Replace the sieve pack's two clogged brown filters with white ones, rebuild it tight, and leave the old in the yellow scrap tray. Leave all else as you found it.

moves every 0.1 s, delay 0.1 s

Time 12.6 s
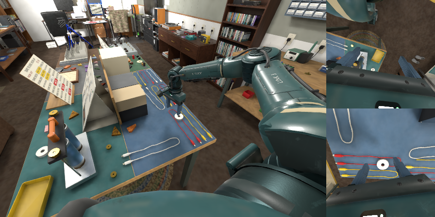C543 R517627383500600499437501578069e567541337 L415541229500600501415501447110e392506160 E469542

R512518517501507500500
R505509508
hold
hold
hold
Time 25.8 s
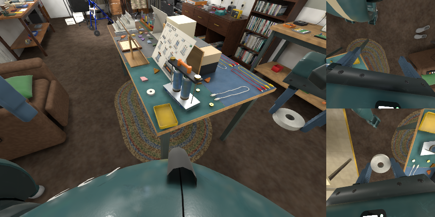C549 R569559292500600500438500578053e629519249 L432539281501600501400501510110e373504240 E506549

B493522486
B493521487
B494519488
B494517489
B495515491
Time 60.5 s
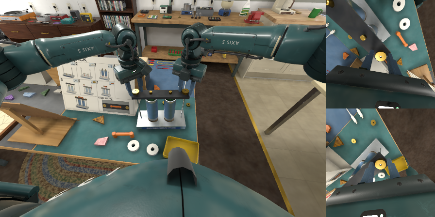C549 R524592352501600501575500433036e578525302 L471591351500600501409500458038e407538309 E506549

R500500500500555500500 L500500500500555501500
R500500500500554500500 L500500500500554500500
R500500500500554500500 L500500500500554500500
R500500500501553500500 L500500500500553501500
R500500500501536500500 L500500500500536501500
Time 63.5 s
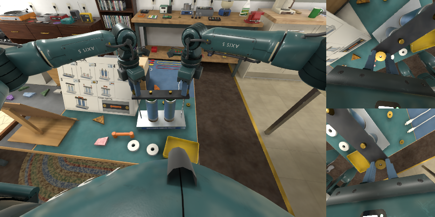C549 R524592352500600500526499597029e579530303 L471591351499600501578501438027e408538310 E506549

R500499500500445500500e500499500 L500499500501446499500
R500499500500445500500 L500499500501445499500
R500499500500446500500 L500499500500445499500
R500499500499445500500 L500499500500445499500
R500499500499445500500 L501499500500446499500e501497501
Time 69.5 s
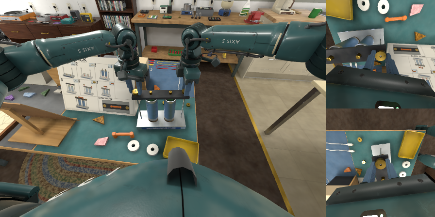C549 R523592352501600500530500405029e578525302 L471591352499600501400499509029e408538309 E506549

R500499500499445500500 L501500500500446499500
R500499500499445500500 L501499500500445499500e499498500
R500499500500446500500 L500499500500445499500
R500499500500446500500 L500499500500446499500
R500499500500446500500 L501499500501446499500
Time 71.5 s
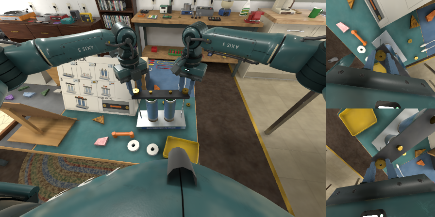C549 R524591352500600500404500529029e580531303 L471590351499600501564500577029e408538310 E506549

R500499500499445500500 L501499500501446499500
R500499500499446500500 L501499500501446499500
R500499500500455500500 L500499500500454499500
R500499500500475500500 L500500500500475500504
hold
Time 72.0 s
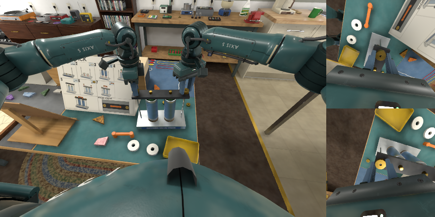C549 R523591352500600500419500441029e579532303 L472590351500600501478499597027e408538309 E506549

L500500500500499500500
R500499500500500500500
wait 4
R500498500
hold
hold
R500498500500500500510 L500500500500500500510
R500498500500500500508
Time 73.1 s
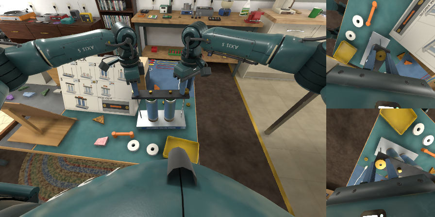C549 R523591352500600500420500439029e579532303 L472590351499600501475499597032e408538309 E506549

hold
L500500499
R500501500500508500500 L500500500500509500500
R500501500500529500500 L500500500500530500500
R500500499500547500500 L500500500500547500500e500496501
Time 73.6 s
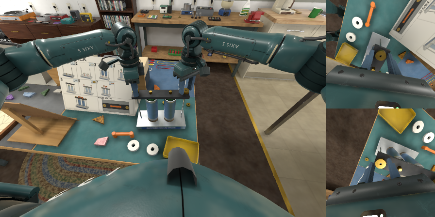C549 R523591352500600500410500456037e579532303 L472590351500600501496499600037e408538310 E506549

R500500500500554500500 L500500500500553501500
R500500500500554500500 L499499500500554501500
R500500500500554500500 L500500500500554500500
R500500500501554500500 L500500500500554500500
R500500500501554500500e501494499 L500500500500554501500
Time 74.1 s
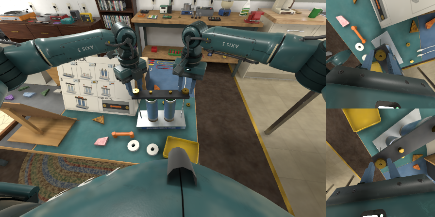C549 R523591352500600500416500553037e579532303 L472590351499600501583500556037e408538309 E506549

R500500500500555500500 L500500500500555501500
R500500500500554500500 L500500500500554500500
R500500500500554500500 L500500500500554500500
R500500500500555500500 L500500500500555500500
R500500500500554500500 L500500500500554501500
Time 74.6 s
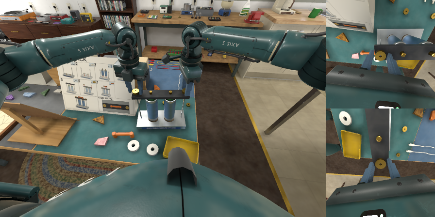C549 R524591352501600500503500600037e579530303 L472590351499600501591501458037e408538310 E506549

R500500500501554500500 L500500500500554501500e500497501
R500500500501554500500 L500500500500554500500
R500500500500554500500 L500500500500554500500
R500500500500555500500 L500500500500555500500
R500500500500554500500 L500500500500554501500
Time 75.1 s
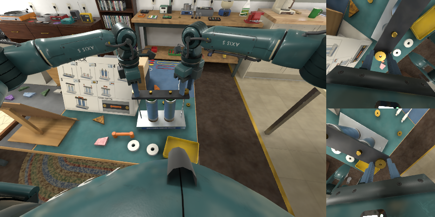C549 R524591352500600500587499549037e579528303 L472590351499600501511501401037e408538309 E506549

R500500500500554500500e499493499 L500500500500554501500
R500500500501555500500 L500500500500554500500
R500499500501555500500 L500500500499554500500
R500500499500554500500 L500500500500554501500e500497501
R500500500500554500500 L500500500500555501500
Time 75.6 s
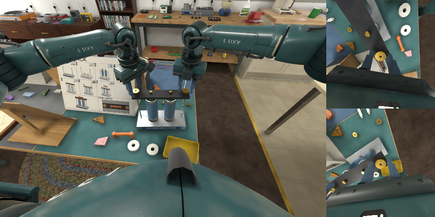C549 R524591352500600500587500451037e579526302 L472591351499600501421500439037e408538309 E506549

R500500500500554500500 L500500500500555500500
R500500500500554500500 L500500500500554500500
R500500500500554500500 L500500500500554501500
R500500500500554500500 L500500500500554501500
R500500500500554500500 L500500500500554500500
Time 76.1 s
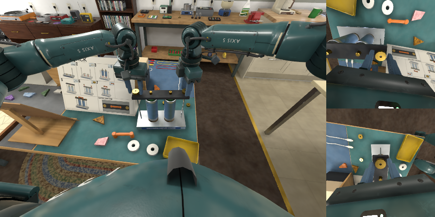C549 R524591352500600500503500400037e578524302 L472591351499600501407499536037e408538309 E506549

R500500500500546500500 L500500500500546500500
R500500500500525500500 L500500500500525501500
R500500500500508500500 L500500500500508501500
hold
R500500500500499500485 L500500500500499500487
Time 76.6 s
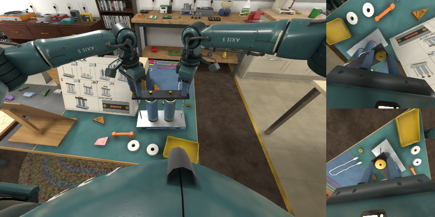C549 R524591352500600500461500408037e577523302 L472591351499600501431498572037e408538309 E506549

hold
hold
hold
R500500500500492500500 L501500500500492500500
R500500500500471500492 L500500500500471499492e499497500
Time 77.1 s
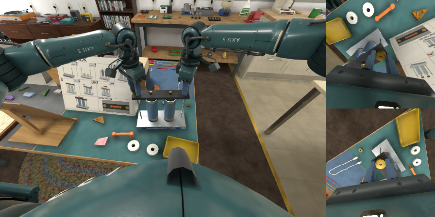C549 R524591352501600500466500406027e577523302 L471591351499600501427498568029e408538309 E506549

R500500500500453500500 L500500500500453499500
R500500500500447500500 L500500500500447499500
R500500500500446500500 L501500500500446499504
R500500500500445500500 L501500500500445499500
R500500500499445500500 L501499500500445499500
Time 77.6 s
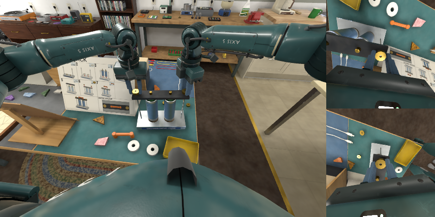C549 R524592352500600501558500419027e578526302 L471591351499600501402499479029e408538310 E506549

R500500500499446500500 L500499500500446499500
R500500500500446500500 L500499500500445499500
R500499500500445500500 L501499500500445499500e499498500
R500499500500445499500 L501499500501446499500
R500499500500446500500e500501500 L500499500501446499500
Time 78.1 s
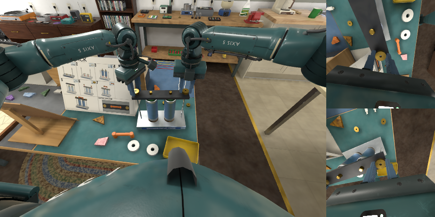C549 R524591352500600501600500508027e579528302 L471591351499600501467501405029e408537310 E506549

R500499500500446500500 L500499500501445499500
R500499500500446500500 L500499500500446499500
R500499500499445500500 L500499500500446500500
R500499500500445500500 L500499500500445500500e500497501
R500499500500446500500 L500499500500446500500
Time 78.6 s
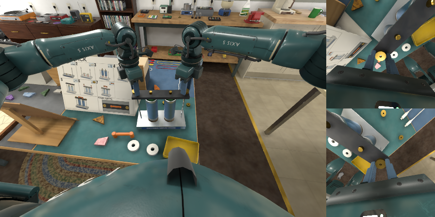C549 R524591352500600500545500589027e579529303 L471590351499600501564501423029e408538309 E506549

R500499500500446500500 L500499500501446500500
R500499500500445500500 L500499500501445500500
R500499500500446500500 L500499500500446500500
R500499500500446500500 L500499500500446500500
R500499500500446499500 L501499500500446499500
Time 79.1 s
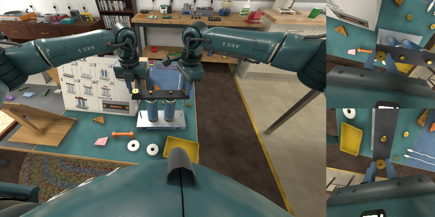C549 R523591352500600501447500585027e580531303 L471591351499600501599501515029e408538310 E506549

R500499500499445499500 L501499500501445499500
R500499500499446500500 L500499500500446500500e499498500
R500499500500446500500e498498501 L500499500500446499500
R500499500500445500500 L501499500500445499500
R500499500500446500500 L501499500500446500500
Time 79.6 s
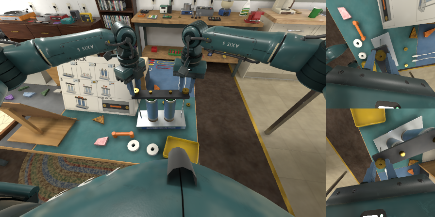C549 R524591352500600500400500498027e580531303 L471590351499600501538500593029e408537309 E506549

R500499500500446500500 L501499500500446500500
R500499500499454500500 L501499500500454499500
R500499500500475500500 L501499500500475499500
hold
hold
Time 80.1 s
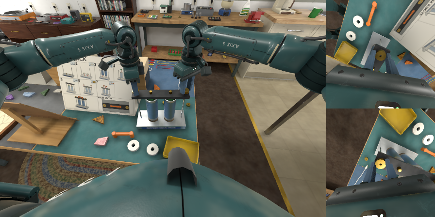C549 R523591352500600500420500439027e580532303 L472590351500600500476500597028e408538309 E506549

L500499500501500500500
R500499500500500500500
R500499500500500500510 L500500500500500500510
R500499500500500500509 L500500500500500500509
hold
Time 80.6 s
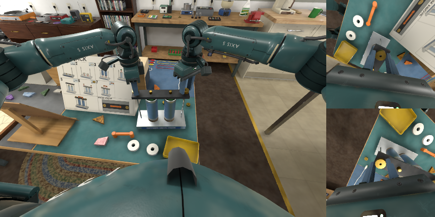C549 R523590352500600500420500439037e580532303 L472590352500600501475499597037e408538310 E506549

hold
R500501500500509500500 L499500500500509500500
R500501500500530500500 L500500499500530501500
R500500500500547500500 L500500499500547501500e499497500
R500500500500553500500 L500500500500553500500
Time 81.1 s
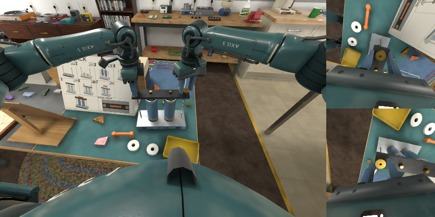C549 R523591352500600500403500476036e579532303 L472590351499600501516499599037e408538310 E506549

R500500500500554500500 L500500501500554500500
R500500500500554500500 L500500500500554501500
R500500500500554500500 L500500500500555501500
R500500500500554500500 L500500500500554500500
R500500500501555500500e501494499 L500500500500554500500
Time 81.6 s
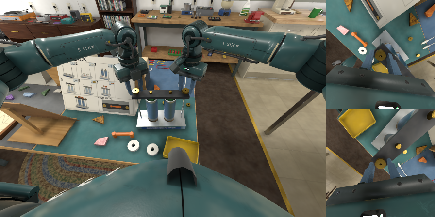C549 R523591352500600500429500570036e579531303 L472590351499600501593500538037e408538310 E506549

R500500500501554500500 L500500500500554500500
R500499500500554500500 L500500500500555501500
R500500500500555500500 L500500500500555501500e500497501
R500500500500555500500 L500500500500554500500
R500500499500554500500 L500500500500554500500
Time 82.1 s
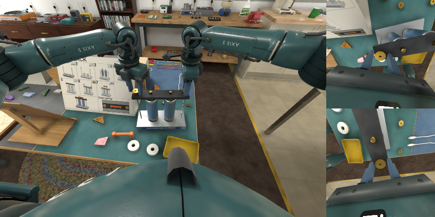C549 R524591352500600500524500597036e579529303 L472590351499600501580501440037e408537310 E506549

R500500500501554500500 L500500500500554500500
R500500500501554500500 L500500500500554500500
R500500500500554500500 L500500500500554501500
R500500500500554500500 L500500500500554501500
R500500500500555500500 L500500500500555500500
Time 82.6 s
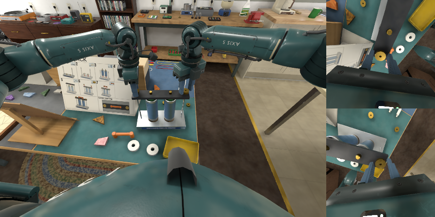C549 R524591352501600500595499531036e579528303 L472590351499600501491501400037e408538310 E506549

R500500500500554500500e497493500 L500500500500555500500e498497501
R500500500500554500500 L500500500500555501500
R500499500501555500500 L500499500500554501500
R500500500501555500500 L500500500499554500500
R500500500500554500500 L500500500499554500500
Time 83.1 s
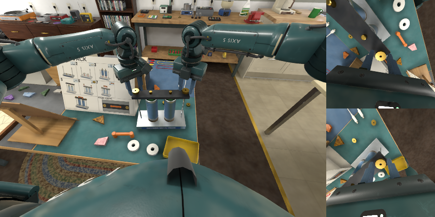C549 R524591352501600501575500434036e578525302 L472590351499600501410500457037e408537309 E506549

R499500500500554500500 L500500500500554500500
R500500500500555500500 L500500500500555501500
R500500500500554500500 L500500500500554501500
R500500500500554500500 L500500500500554500500e501497500
R500500500500545500500 L500500500500546500500
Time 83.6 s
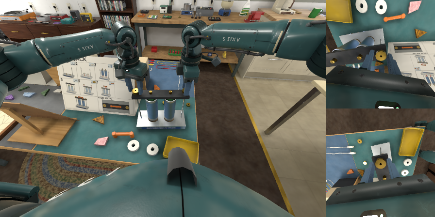C549 R523591352501600500482500402036e577523302 L472590351500600501416499555037e408537309 E506549

R500500500500525500500 L500500500500525500500
L500500500500507500500
L500500500
R500500500500500500486 L500500500500500500487
hold
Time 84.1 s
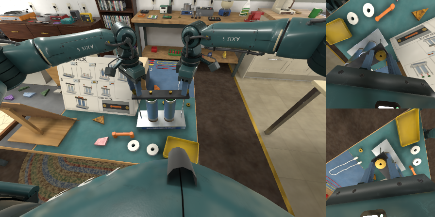C549 R523591352501600500461500408035e577522302 L472590351500600501431499572033e408537309 E506549

hold
hold
R500500500500491500500 L500500500500491500500
R500500500500470500500 L500500500500470500492
R500500500500453500490 L500500500500453500500
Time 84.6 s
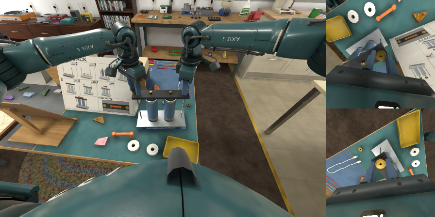C549 R523591352501600500481500402029e577523302 L471590351499600501418499557029e408537309 E506549

R500500500500447500500 L500500500500447500500
R500500500500446500500 L500500500500446499500
R500500500500446500500 L500500500500445499500
R500500500499446500500 L501500500500446500500
R500499500499445500500 L501500500500446500500e499498500
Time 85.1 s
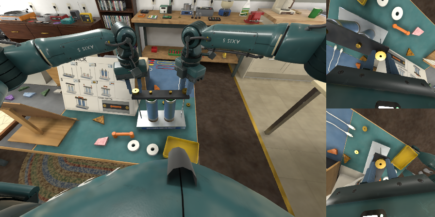C549 R523591352501600500573500432029e578526302 L471590352499600501409499460029e408538310 E506549

R500499500500446500500 L501500500501446499500
R500499500500446500500 L501500500501445499500
R500499500500446500500 L501500500501446499500
R500499500500445500500 L501499500501446499500
R500499500500445500500 L501499500501445499500
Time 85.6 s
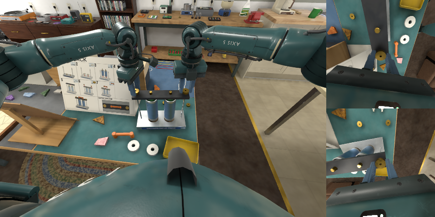C549 R524591352500600500596500527029e579528302 L471590351499600501487501401029e408538310 E506549

R500498500500445500500e499499500 L501499500501445499500e498497501
R500498500500446500500 L501498500501446499500
R500498500500446500500 L501498500501446499500
R500497500500446499500 L501498500501446499500
R500497500500446500500 L501498500501446500500
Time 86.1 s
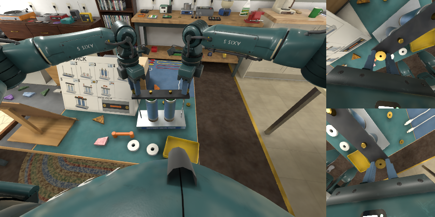C549 R524590352501600500527499596029e579529302 L471589351499600501578501438029e408537309 E506549

R500497500500445500500 L500497500501445500500
R500496500500445500500 L501497500501445499500
R500496500499446500500 L500497500500446499500
R500500499499446500500 L501496500500446500500
R500501499500445500500 L500498500500445500500
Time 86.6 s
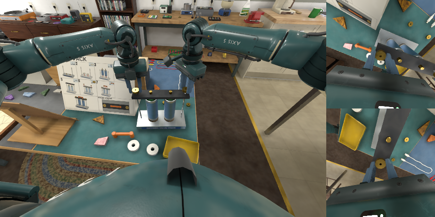C549 R523589352500600500431500572029e579530303 L472589351499600501594500535029e408537310 E506549

R500500500500446500500 L500500500500445500500e499497500
R500500500500454500500 L500500500500454499500
R500500500500475500500 L500500500500475500500
hold
hold
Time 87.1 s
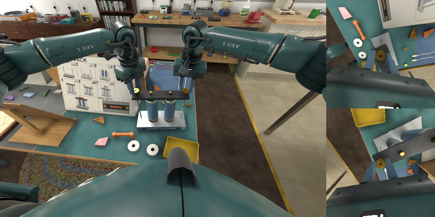C549 R524590352500600500402500518029e580532303 L472590351499600501555500584029e408537310 E506549

hold
R500497500 L500498500
R500495500 L500495500
R500492499 L500492500
R499490498 L499490499500501500500
R495491492 L492489499500505500500
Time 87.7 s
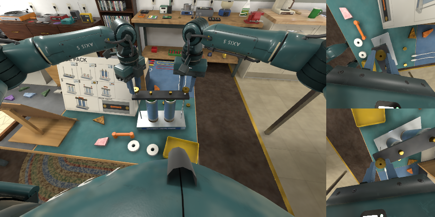C549 R523588352500600500402500518029e580530303 L471587351499600501555500583029e408536309 E506549

R489495484 L484491499500509500500
R481504475500502499500 L474500498500513500500
R476513470500504499500 L469511497500516500500
R474522469500507500500 L468519497500518500500
R475528472499510501500 L471522497500518500500
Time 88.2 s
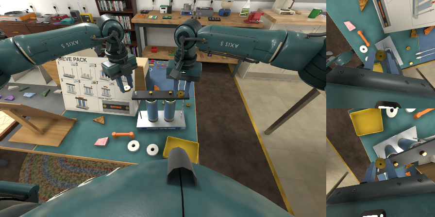C549 R514590340501600501403501522029e578531303 L460588351499600501572500569029e398538303 E506549

R476534477499511500500 L474523497500518500500
R477537481500511500500e482514505 L477524496500518500500
R477539485501511500500 L479526497500518501500
R478540488500511501500 L480528497500518501500
R478541492500510501500 L483528498500518500500e491505491
